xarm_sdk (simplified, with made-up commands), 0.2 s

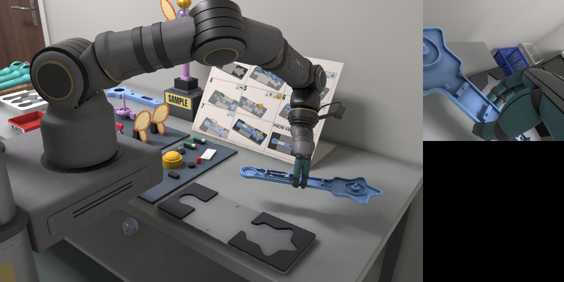R 387 -302 84, 1 0 -100, -93 -37 -1, 31, tips 13 15 104, 18 59 105, 3 59 105. Base. Camera -324 -613 527, 71 56 -43, 62 -79 0
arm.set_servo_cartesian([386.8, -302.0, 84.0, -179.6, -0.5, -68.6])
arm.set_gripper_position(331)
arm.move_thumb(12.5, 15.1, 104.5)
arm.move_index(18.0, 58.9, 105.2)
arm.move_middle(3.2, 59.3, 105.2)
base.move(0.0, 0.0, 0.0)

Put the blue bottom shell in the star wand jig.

arm.set_servo_cartesian([362.3, -276.6, 99.6, -180.2, -0.2, -86.1])
arm.set_gripper_position(173)
arm.move_thumb(13.5, 30.8, 101.5)
arm.move_index(17.6, 49.3, 103.0)
arm.move_middle(3.3, 54.0, 103.8)
base.move(0.1, 0.0, 0.0)
